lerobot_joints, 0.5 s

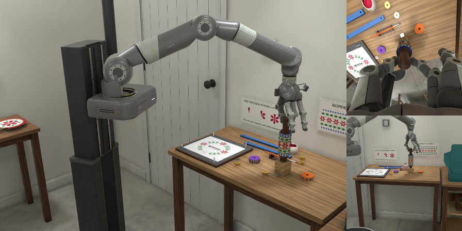R joints -28 61 -6 56 -15 75 53, 713 314 263, 0 0 -100, 63 -77 0, 25, tips 0 -25 175, 30 95 177, 0 23 177, -30 95 177. Torso joints 920. Base. Camera 861 -1340 853, -37 87 -33, 93 38 -3
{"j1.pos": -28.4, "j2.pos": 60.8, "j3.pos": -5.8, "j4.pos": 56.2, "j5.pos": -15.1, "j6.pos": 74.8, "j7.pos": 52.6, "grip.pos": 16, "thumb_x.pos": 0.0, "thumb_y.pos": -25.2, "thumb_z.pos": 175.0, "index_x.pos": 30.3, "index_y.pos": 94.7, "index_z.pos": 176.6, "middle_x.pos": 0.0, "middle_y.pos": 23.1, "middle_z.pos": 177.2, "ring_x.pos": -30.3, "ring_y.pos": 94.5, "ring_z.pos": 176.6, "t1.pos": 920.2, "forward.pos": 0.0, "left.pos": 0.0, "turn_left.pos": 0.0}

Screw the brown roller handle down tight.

{"j1.pos": -33.9, "j2.pos": 62.2, "j3.pos": -17.6, "j4.pos": 55.7, "j5.pos": -4.1, "j6.pos": 76.3, "j7.pos": 102.3, "grip.pos": 7, "thumb_x.pos": 0.0, "thumb_y.pos": -2.6, "thumb_z.pos": 166.3, "index_x.pos": 30.3, "index_y.pos": 94.5, "index_z.pos": 176.7, "middle_x.pos": 0.0, "middle_y.pos": -11.8, "middle_z.pos": 161.3, "ring_x.pos": -30.3, "ring_y.pos": 94.4, "ring_z.pos": 176.7, "t1.pos": 920.1, "forward.pos": 0.0, "left.pos": 0.0, "turn_left.pos": 0.0}
